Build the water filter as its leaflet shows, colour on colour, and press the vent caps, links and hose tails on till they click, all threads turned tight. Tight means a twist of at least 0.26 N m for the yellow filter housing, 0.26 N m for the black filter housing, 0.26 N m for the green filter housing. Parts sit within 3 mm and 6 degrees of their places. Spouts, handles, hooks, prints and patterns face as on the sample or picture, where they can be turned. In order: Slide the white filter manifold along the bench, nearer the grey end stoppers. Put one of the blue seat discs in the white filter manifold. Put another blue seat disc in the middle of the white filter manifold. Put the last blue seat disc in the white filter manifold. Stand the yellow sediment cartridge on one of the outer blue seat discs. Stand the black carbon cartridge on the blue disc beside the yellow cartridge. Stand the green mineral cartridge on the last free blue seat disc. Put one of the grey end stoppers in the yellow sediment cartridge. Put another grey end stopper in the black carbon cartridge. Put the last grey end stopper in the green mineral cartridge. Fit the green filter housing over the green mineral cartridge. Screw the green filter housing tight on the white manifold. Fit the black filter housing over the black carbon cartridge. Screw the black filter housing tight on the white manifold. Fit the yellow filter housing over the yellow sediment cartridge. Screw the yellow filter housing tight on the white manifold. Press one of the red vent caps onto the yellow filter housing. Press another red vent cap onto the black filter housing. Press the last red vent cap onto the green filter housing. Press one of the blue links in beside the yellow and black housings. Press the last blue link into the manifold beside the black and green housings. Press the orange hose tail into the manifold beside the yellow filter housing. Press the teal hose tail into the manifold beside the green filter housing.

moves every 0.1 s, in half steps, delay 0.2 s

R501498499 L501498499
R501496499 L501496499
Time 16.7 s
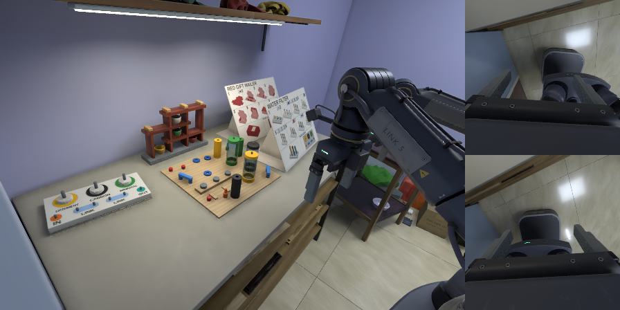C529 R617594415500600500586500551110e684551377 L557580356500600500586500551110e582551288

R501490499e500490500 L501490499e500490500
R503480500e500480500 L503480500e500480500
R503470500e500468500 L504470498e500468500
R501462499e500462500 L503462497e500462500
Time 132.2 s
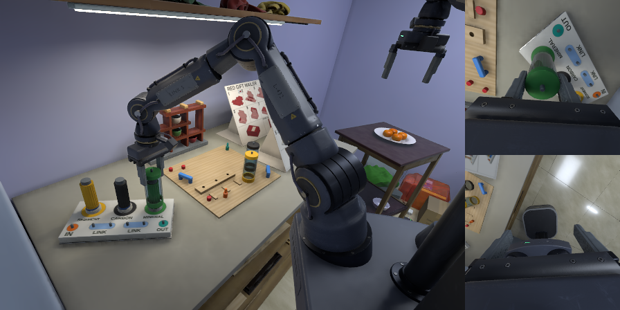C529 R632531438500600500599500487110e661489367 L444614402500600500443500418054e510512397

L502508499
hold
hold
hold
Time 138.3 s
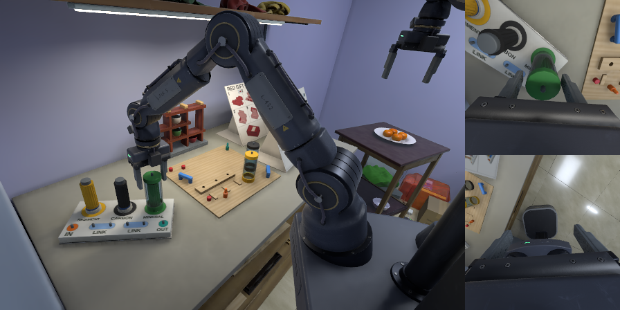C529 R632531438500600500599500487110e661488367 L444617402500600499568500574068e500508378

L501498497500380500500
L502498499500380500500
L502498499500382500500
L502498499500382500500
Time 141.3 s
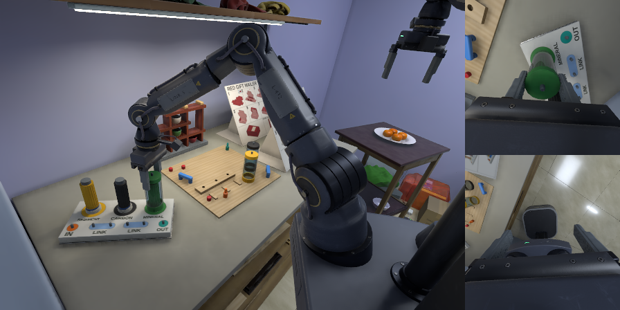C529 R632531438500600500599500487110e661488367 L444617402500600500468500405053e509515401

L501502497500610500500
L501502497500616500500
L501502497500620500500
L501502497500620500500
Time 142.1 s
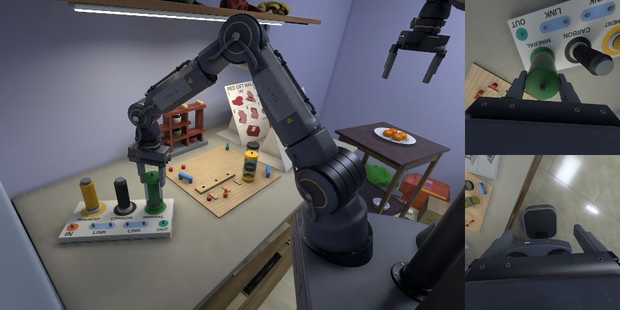C529 R632531438500600500599500487110e661488367 L444618402501600500405501530053e505511391

L498502497500618500500
L498502497500620500500
L498502497500618500500
L496502498500620500500
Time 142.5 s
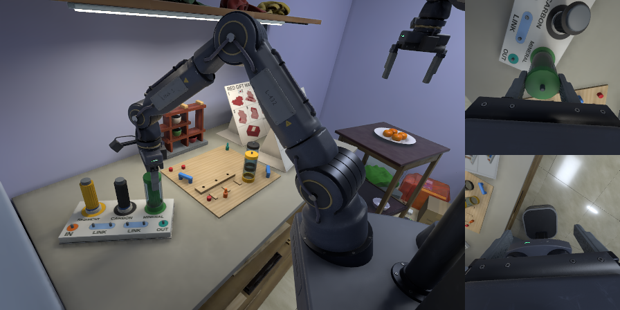C529 R633531438500600500599500487110e661488367 L445618402500600499461501592053e502509385

L497502499500620500500
L497502499500620500500
L497502499500620500500
L497502499500620500500
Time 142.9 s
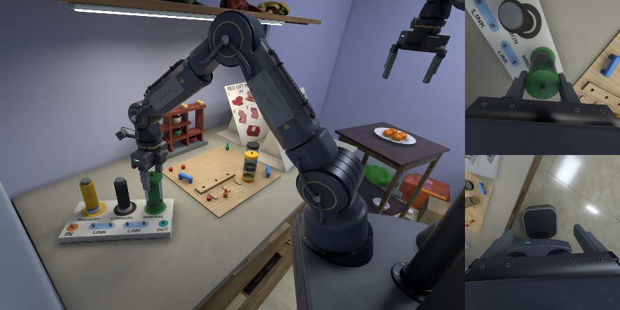C529 R632531438500600500599500487110e661488367 L444618402500600499553501585053e500509379

L497502499500620500500
L498502501500620500500
L498502501500618500500
L498502501500620500500
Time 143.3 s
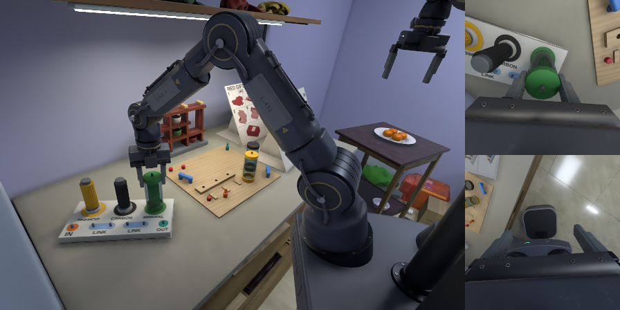C529 R632531438500600500599500487110e661488367 L444618401500600500599500515053e498509374

L498502501500620500500e485506474
L500502500500620500500
L500502500500620500500
L501502502500620500500
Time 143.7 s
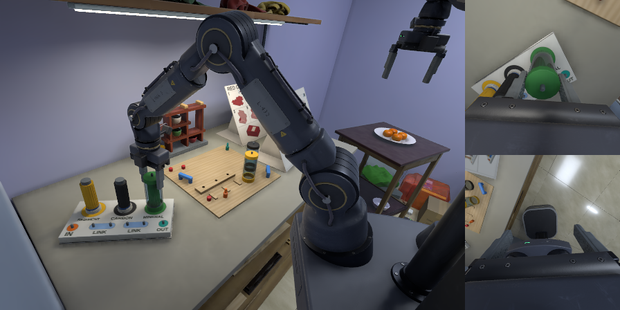C529 R632531438500600500599500487110e661488367 L444618401500600500582500443053e496509371

L501502502500618500500
L502502499500608500500
L502502499500592500500
L502502499500572500500
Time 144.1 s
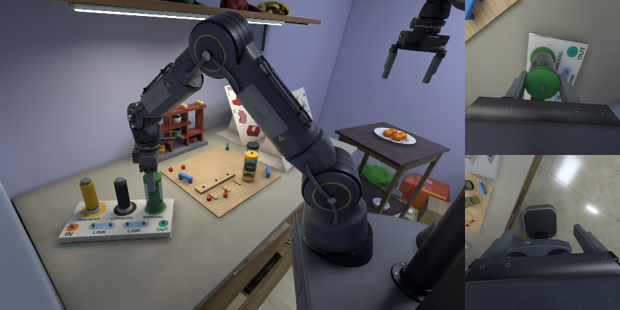C529 R632531438500600500599500487110e661488367 L444618402500600500511500401053e494510366

L502502499500552500500
L502502499501530502500
hold
hold
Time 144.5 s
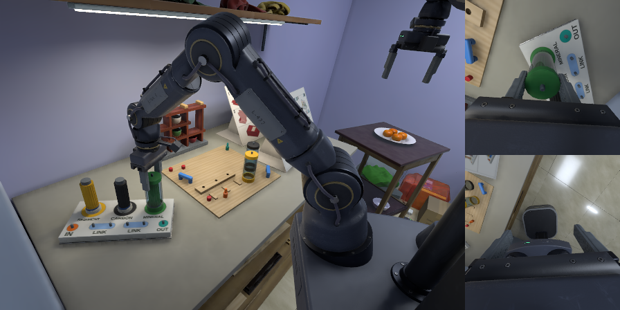C529 R632531438500600500599500487110e661488367 L444618402500600500464500407053e492511363

hold
L502502499500500500514
hold
hold
hold
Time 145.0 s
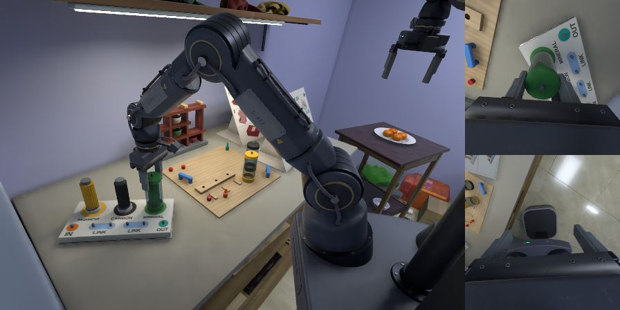C529 R632531438500600500599500487110e661488367 L444618402500600500461500408053e492511363

hold
hold
L502496496501480502500
L501496497501450502500
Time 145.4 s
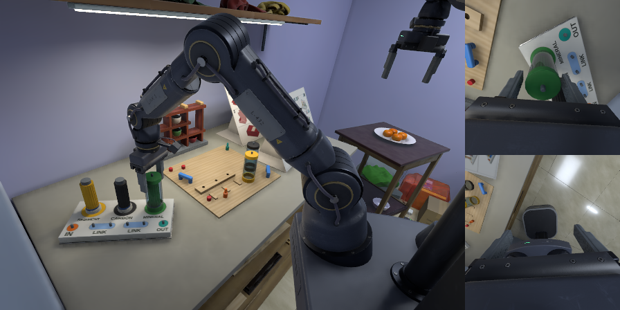C529 R632531438500600500599500487110e661488367 L444619402500600500461500408067e492511363

L502496499500420500500
L502498499500400500500
L501498497500388500500
L502496496500382500500
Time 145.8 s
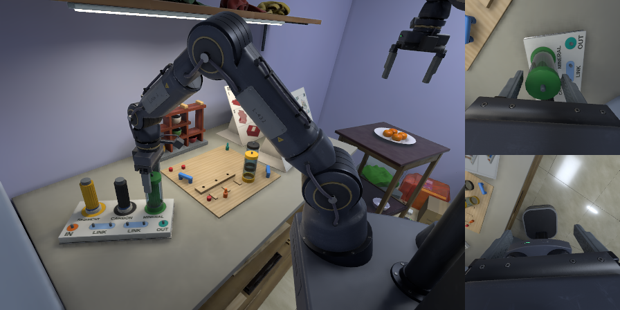C529 R632531438500600500599500487110e661488367 L444618402500600500511500401067e494510366

L501496497500382500500
L502498499500384500500
L502498499500384500500
L503498498500384500500
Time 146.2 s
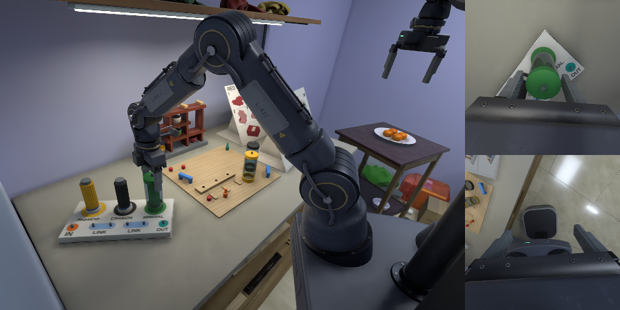C529 R632531438500600500599500487110e661488367 L444618402499600500576500434067e495509369

L502498496500384500500
L502498496500382500500
L501498497500382500500
L502498499500384500500e506502515
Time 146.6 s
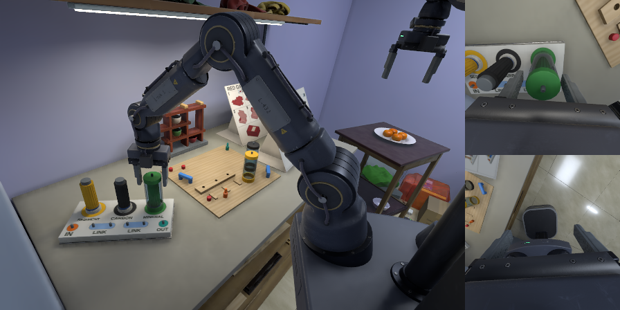C529 R632531438500600500599500487110e661488367 L444618402500600499599500513067e497509374

L502498499500384500500
L501498497500382500500
L502498499500382500500
L503498498500386500500
